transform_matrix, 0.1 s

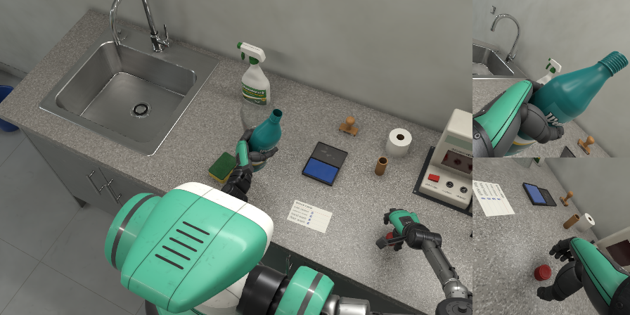R 441 -320 54, -1 0 -100, 82 57 0, 71, tips 15 4 124, 21 90 126, 4 89 125, -12 89 122, -28 91 108. L 491 118 205, 87 -40 -28, -46 -87 -19, 56, tips 15 -10 124, 20 -81 125, 4 -81 125, -13 -83 121, -28 -95 107. Camera -247 -284 1464, 43 31 -85, 47 -88 -8
right matrix: -0.570 0.822 -0.008 0.441 0.822 0.570 0.003 -0.320 0.007 -0.004 -1.000 0.054; gripper: 0.071; thumb: 0.015 0.004 0.124; index: 0.021 0.090 0.126; middle: 0.004 0.089 0.125; ring: -0.012 0.089 0.122; little: -0.028 0.091 0.108
left matrix: 0.171 -0.463 0.870 0.491 -0.294 -0.867 -0.404 0.118 0.941 -0.186 -0.284 0.205; gripper: 0.056; thumb: 0.015 -0.010 0.124; index: 0.020 -0.081 0.125; middle: 0.004 -0.081 0.125; ring: -0.013 -0.083 0.121; little: -0.028 -0.095 0.107

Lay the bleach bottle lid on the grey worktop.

right matrix: -0.570 0.822 -0.010 0.430 0.822 0.570 0.003 -0.328 0.008 -0.007 -1.000 0.091; gripper: 0.070; index: 0.021 0.089 0.126; middle: 0.004 0.090 0.125; ring: -0.012 0.090 0.122; little: -0.028 0.092 0.108
left matrix: 0.210 -0.355 0.911 0.498 -0.375 -0.890 -0.260 0.171 0.903 -0.287 -0.320 0.199; gripper: 0.041; thumb: 0.017 -0.053 0.113; index: 0.020 -0.057 0.121; middle: 0.004 -0.068 0.122; ring: -0.012 -0.075 0.121
